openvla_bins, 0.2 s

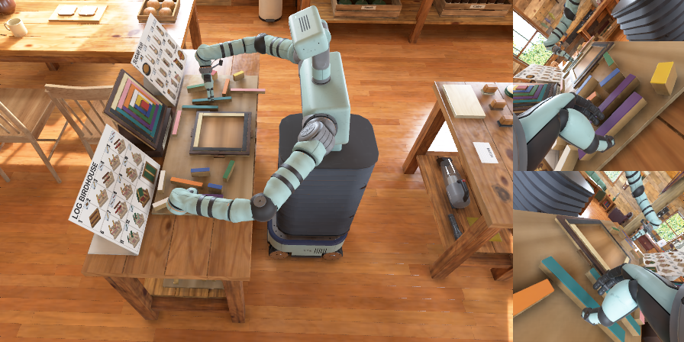R -226 -375 1777, 1 60 80, 10 79 -60, 34, tips 13 16 104, 18 63 105, 4 62 105. L -243 130 1393, 1 60 80, -2 80 -60, 30, tips 12 -18 105, 17 -60 105, 3 -61 105. Base. Camera 2048, -1 -60 -80

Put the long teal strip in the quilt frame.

128 128 128 128 128 128 108 128 128 128 128 128 128 128 128 128 128 128 128 128 128 128 97 128 128 128 128 128 128 128 128 128 128 128 128
